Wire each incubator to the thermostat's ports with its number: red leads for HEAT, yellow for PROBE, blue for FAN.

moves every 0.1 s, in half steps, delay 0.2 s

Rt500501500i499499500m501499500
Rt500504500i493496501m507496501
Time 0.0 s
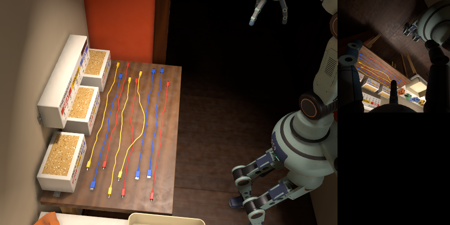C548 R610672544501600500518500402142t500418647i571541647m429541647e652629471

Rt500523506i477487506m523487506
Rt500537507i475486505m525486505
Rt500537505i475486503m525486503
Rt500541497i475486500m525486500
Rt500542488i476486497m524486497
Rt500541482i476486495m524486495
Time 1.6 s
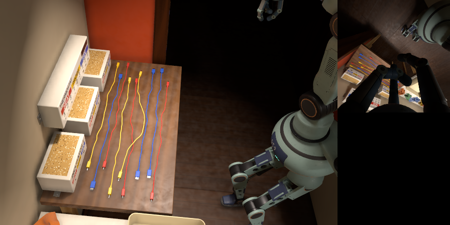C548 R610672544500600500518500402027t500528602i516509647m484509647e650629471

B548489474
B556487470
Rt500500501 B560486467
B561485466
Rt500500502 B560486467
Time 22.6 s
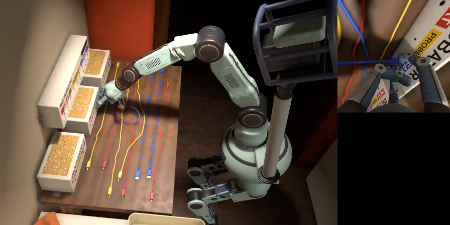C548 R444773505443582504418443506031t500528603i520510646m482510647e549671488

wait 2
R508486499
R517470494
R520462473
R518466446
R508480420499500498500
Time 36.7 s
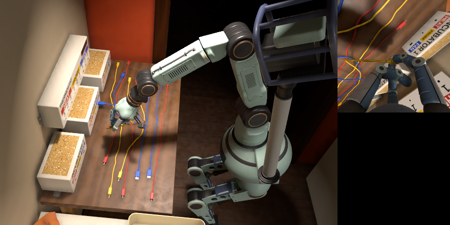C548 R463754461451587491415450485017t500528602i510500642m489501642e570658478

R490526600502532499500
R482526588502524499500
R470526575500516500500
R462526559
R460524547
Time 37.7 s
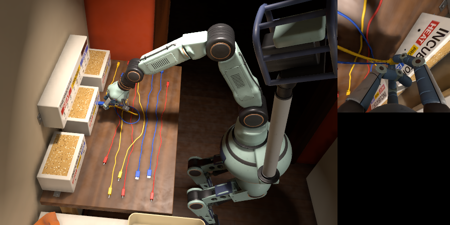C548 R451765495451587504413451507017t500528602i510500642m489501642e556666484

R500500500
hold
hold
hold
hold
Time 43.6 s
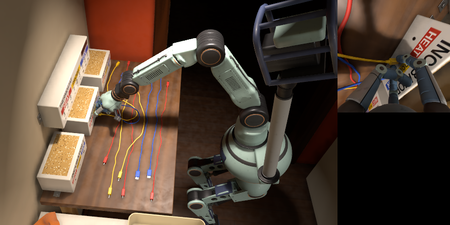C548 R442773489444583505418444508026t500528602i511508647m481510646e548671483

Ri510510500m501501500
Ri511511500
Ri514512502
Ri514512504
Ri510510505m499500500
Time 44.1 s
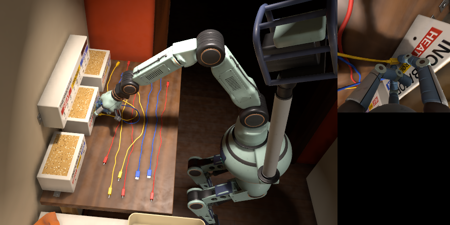C548 R442773489444583505418444508029t500528603i516511644m482511646e548671483

Ri502507505
Ri496504503
Ri492503502
Ri491504502
Ri493506502
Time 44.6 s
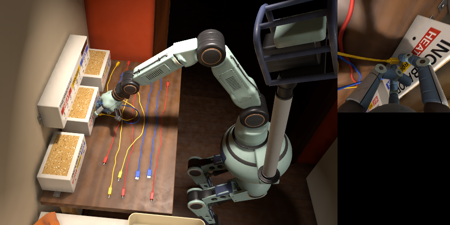C548 R442773489444583505418444508029t500528603i516510647m482511646e548671483

Ri498508502
Ri502510501m500500501
R501494502i507512499
R509480501i507512498
R518468508500504500500i507510498
R524464525500512500500i509506498m500500499
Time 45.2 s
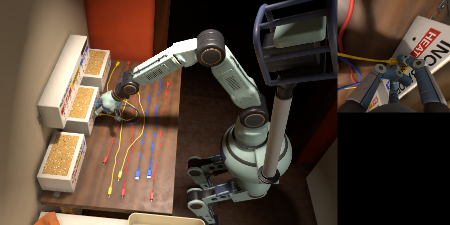C548 R443772489444583505418444508029t500528603i514512647m481511647e550670483

R526472546499522498500i504497500
R523486566499532498500i500493502
R519498578501536497500i497492502
R518502583501538497500
R518500583499538498500
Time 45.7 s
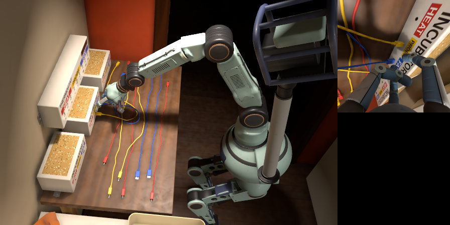C548 R449766501446583515420444523034t500528603i521515646m482511646e555666484

R518498583499538498500
R518500583499538498500
R518500581499538498500
R518500581499538498500
R518500581501538497500
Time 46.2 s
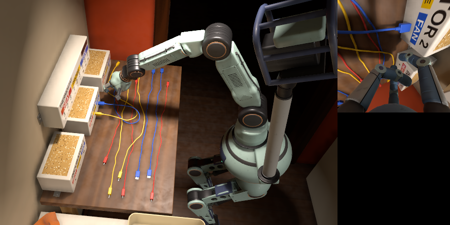C548 R454766524456584531432446550031t500528603i518511647m482511646e553668489

R518500581501538497500
R518498581499538498500
R516498582499538498500
R516500584499538498500
R518500581500536500500
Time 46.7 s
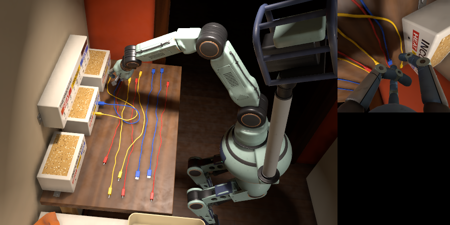C548 R459765547472585544454448572031t500528603i518511647m482511646e549672495

R518500581498536501500
R518500583498538501500
R516500584499538498500
R515502580499536498500
R515508575500536500500
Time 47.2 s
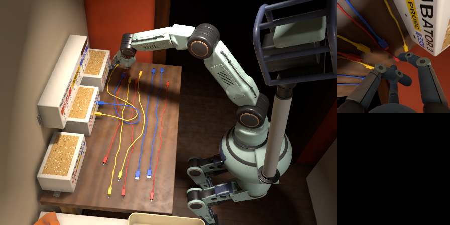C548 R464765570489586549481450584031t500528603i518511647m482511646e542680504

R513516557500526500500
R505528530500512500500
R501528508
R500514500
hold
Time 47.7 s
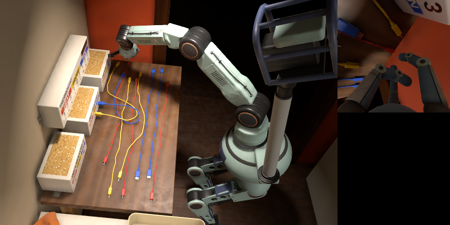C548 R467770584501587549501451587031t500528603i518511647m482511646e538688511

hold
hold
hold
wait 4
R498514494
R496526491
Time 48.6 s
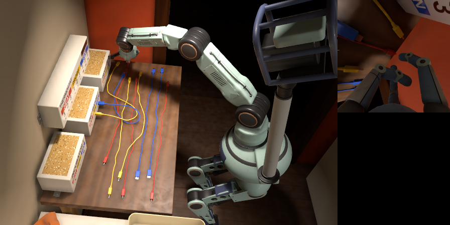C548 R467771584500587550501450587031t500528603i518511647m482511646e538688511

R496532491
R497532493
R499526496
R500516500
hold
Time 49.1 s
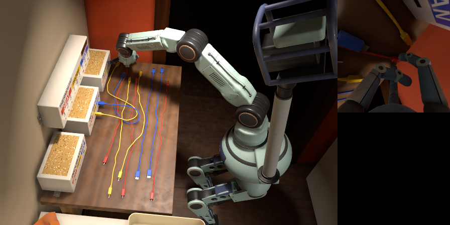C548 R466778582501587550501450587031t500528603i518511647m482511646e536691511

R500502500
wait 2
Ri485491496m515492497
Ri480488488m520489489
Ri480488487m520488487
Ri480489486m520489486
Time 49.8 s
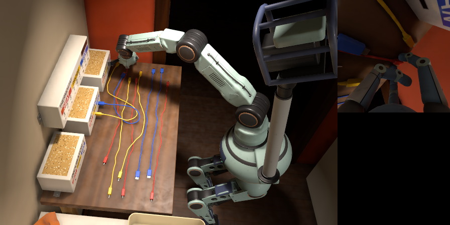C548 R466779582500587550501450587022t500528603i513508646m487508646e536691511

Ri478494485m521493485
Ri476498485m523497485
Ri477500486
hold
hold
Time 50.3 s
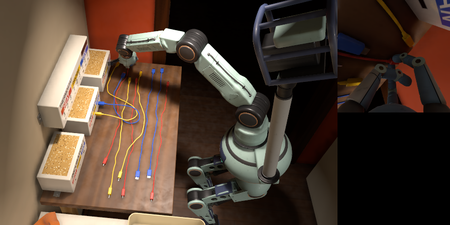C548 R466779582500587550501450587017t500528603i511500642m489501642e536691511

hold
R500488500500494500500
R500472500500488500500
R503456497500482500500
R504452494500476500500
R506456487500470500500
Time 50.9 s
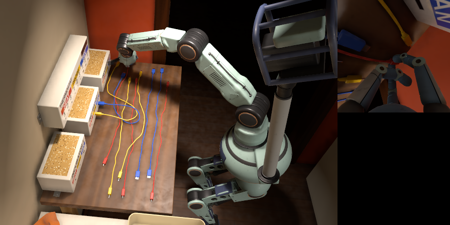C548 R466775582497587550495450587017t500528603i511500642m489501642e538687510

R508464482500466500500
R509468479500464500500
R511472477500464500500
R512474474500464500500
R511474472500464500500
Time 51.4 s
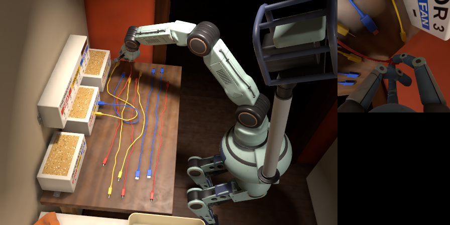C548 R468765578483587547469450581017t500528603i511500642m489501642e548676506

R511474472500464500500
R509474473500462500500
R509474473498462501500
R509476473498464501500
R507480472500462500500
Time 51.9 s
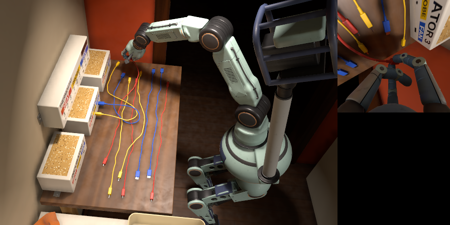C548 R470758570467586538444450566017t500528603i511500642m489501642e557667501

R506482470500462500500
R504486471500464500500
R502488465500464500500
R498488439499470498500
R495490412499476498500
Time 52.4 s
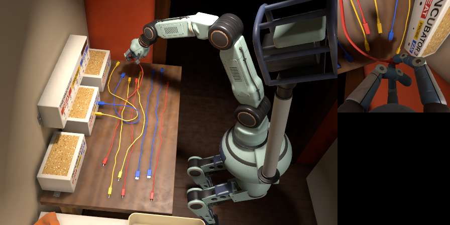C548 R472753562456586525425449543017t500528603i511500642m489501642e564663498

R490500399500480500500
R485510397500484500500
R481516398498484501500
R481518398497482499500
R482516400499482498500
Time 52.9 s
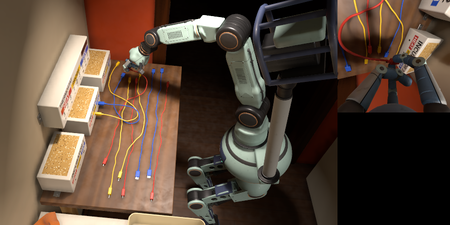C548 R469753537452586516418450527017t500528603i511500642m489501642e568660490

R481514398500484500500
R481516398498484501500
R480516401498482501500
R474518407500484500500
R468518416500488500500
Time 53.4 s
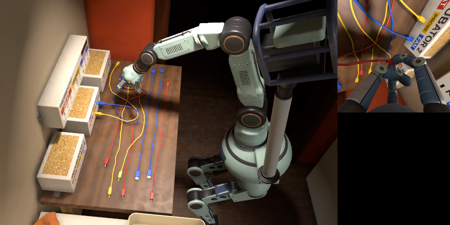C548 R464757509451587508415450514017t500528603i511500642m489501642e568659485

R465518430498492501500
R464518443
R460518451
R459518458
R465516464
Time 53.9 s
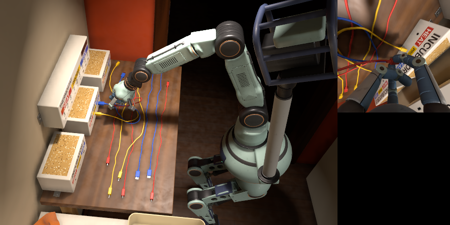C548 R455762489450587504414450507017t500528603i511500642m489501642e560663482

R472512472
R485506484500500500500
hold
R500500500
hold
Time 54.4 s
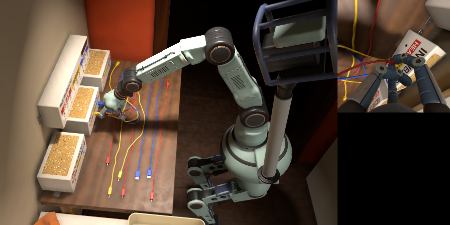C548 R448765481450587504414450507017t500528603i511500642m489501642e554667480

hold
hold
hold
hold
hold
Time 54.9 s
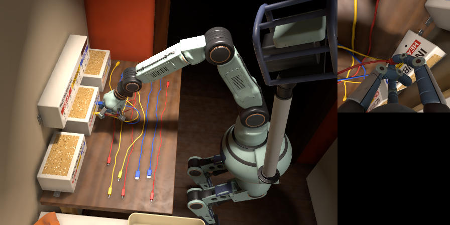C548 R448765481450587504414450507017t500528603i511500642m489501642e554667480

hold
R499502498
R497508493501500502500
R494514485501500504500
R493520477500500504500
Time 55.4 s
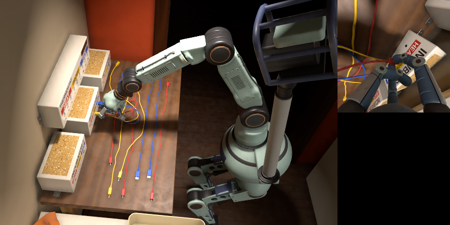C548 R448766481450586504414450507017t500528603i511500642m489501642e554667480

R489524472500500506500
R489526470500500506500
R490524474500500506500
R490516485
R492510496
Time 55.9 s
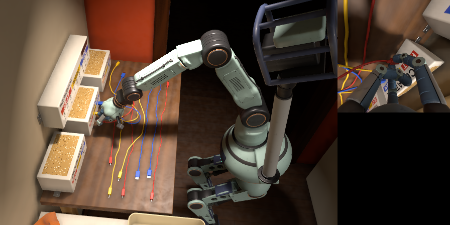C548 R446772474446584504416446507017t500528603i511500642m489501642e550669478

R492504501
R492500501
R494500500
R494500502
R493500503
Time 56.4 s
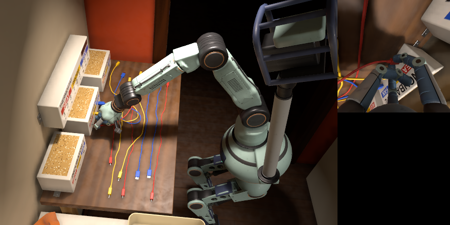C548 R443773473445583504417445507017t500528603i511500642m489501642e549671477

R492500501
hold
hold
hold
hold
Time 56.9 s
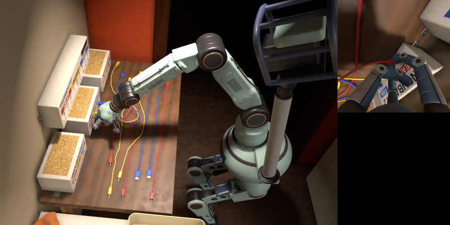C548 R442773473445583504417445507017t500528603i511499641m489501641e548671477

hold
R493502498500506500500
R490502497500510500500
R487500499500508500500
R484500502
R481500501
R481500501
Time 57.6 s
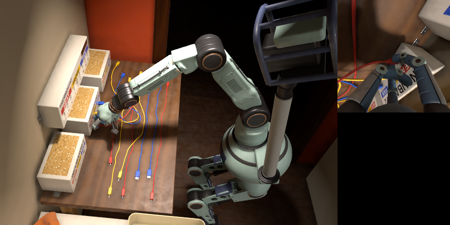C548 R441773473445583507417445511017t500528603i511497640m489499641e547672477

R485502501
hold
hold
R498502501
R504502500
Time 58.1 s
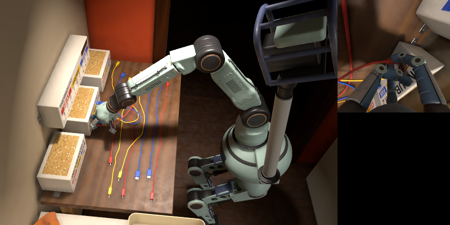C548 R440773473445583507417445511018t500528603i511495639m489497640e546673477

R504502500
R502502499
hold
hold
Rt500500499i497503498m503502497
Ri510506499m490506499
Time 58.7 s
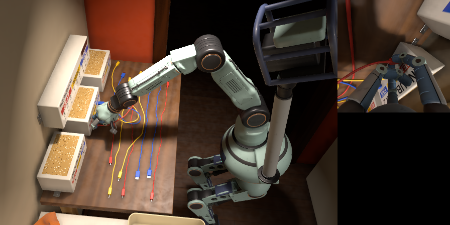C548 R440773473445583507417445511017t500528603i511498641m489500641e547672477

Ri510506498m490506498
Rt500500501i510506498m490506498
Rt500500501i508507503m492506503
Ri501505506m499504506
Ri495503504m505502504
Rt500500499i488503502m504501504
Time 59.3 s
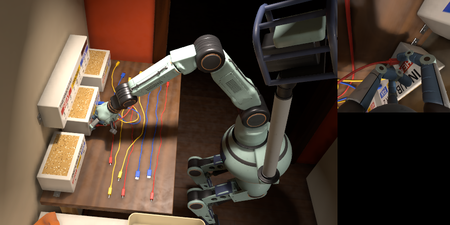C548 R440773473445583507417445511034t500528603i522506640m477508640e546672477

Ri484504501
Ri484505501
Ri491506502
Ri501508503
Rt500500501i505509502m501500501
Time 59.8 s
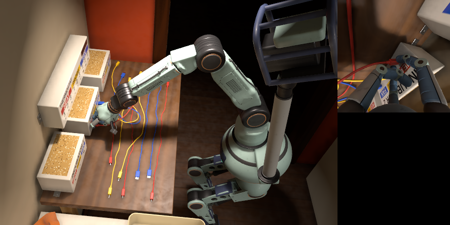C548 R441773473445583507417445511026t500528602i510508645m480510646e547672476

Ri510511500
Ri508510498
Ri508510498
Ri509511498
Ri511512502
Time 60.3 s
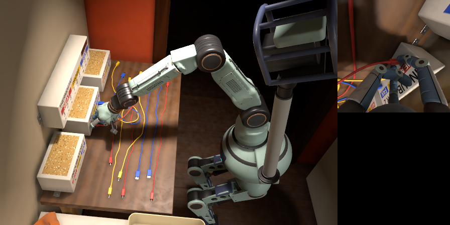C548 R441774473445583507417445511028t500528603i514510643m481510647e547672477

Ri513513506
Ri506510506
Ri501507505
Ri497506504
Ri495506503
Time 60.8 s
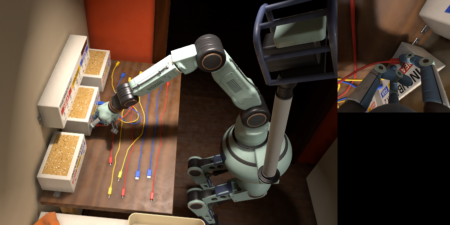C548 R441773473445583507417445510031t500528603i518512644m481510647e547672477

Ri496507504
Ri499509503
Ri503510502
Ri508513501
Ri509512499
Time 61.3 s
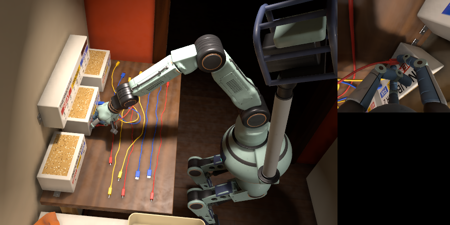C548 R441773473445583507417445510027t500528603i513509647m481510647e547672477

Ri508512498
Ri510513499
Ri512514502
Ri513515506
Ri507511505
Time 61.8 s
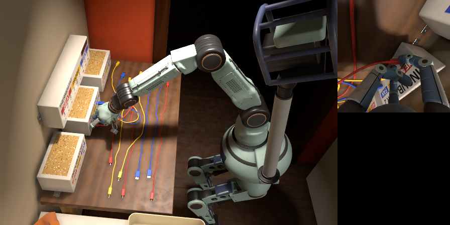C548 R441774473445583507417445510030t500528603i517511642m481510647e547672477

Ri502508505
Ri499506504
Ri497505504
Ri499507504
Ri501508504
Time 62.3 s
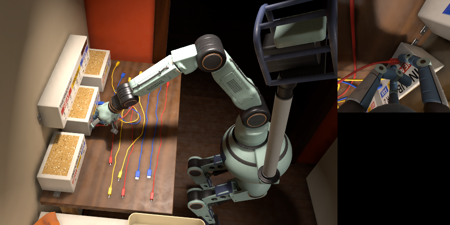C548 R441773473445583507417444510029t500528603i515510646m481510647e547672477

R496500501i505511503
R504488500i508513501
R512474504i508513499
R521464522i507511497
R524466547500500500500i507507497
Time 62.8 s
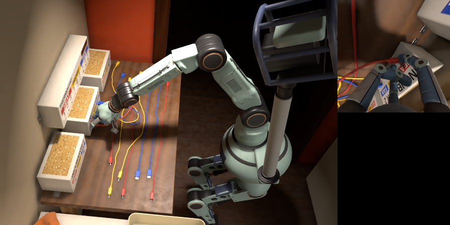C548 R442771473445583507417445511032t500528603i518515647m481510647e549670477

R522478575i501496499
R518492594i498491501
R513498604500498500500i496491502
R514500606i496494501
R513500604
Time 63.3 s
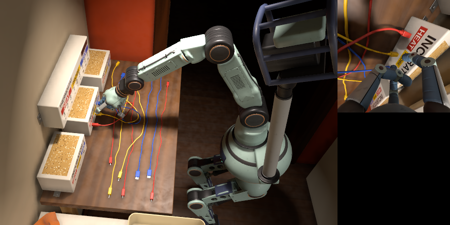C548 R448766494445583506417445510034t500528603i521514646m481510647e555666484

R513498604500498500500
R513498604i499499500
R513500604502498499500
R514500601
R515500603
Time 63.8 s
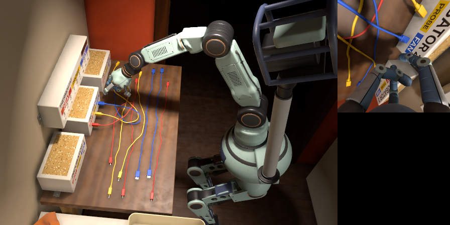C548 R451765523445583506417445509031t500528603i518511646m481510647e555667493

R514498606500498500500
R513498604
R514498601
R515500603502500499500
R513500604
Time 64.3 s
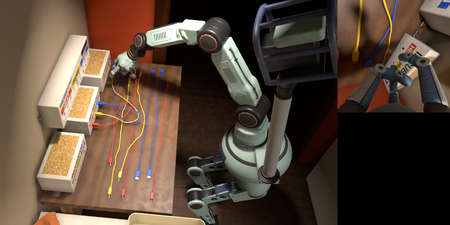C548 R455765551445584505417445508031t500528603i518511646m481510647e552672504

R513500602500498500500
R514504599
R513510591
R508522557
R503530520
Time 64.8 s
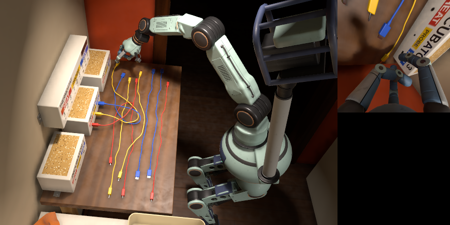C548 R458766578446584504416446508031t500528603i518511646m481510647e550681519

R499522503
hold
hold
hold
hold
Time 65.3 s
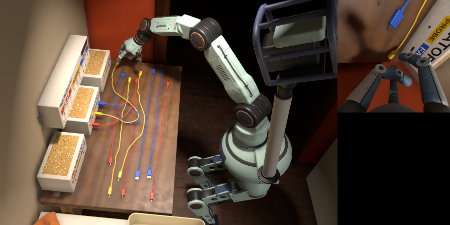C548 R459770581446584504417445508031t500528603i518511646m481510647e548683521

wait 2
R485504495
R471512492502498499500
R459518488
R459522488
R471524492
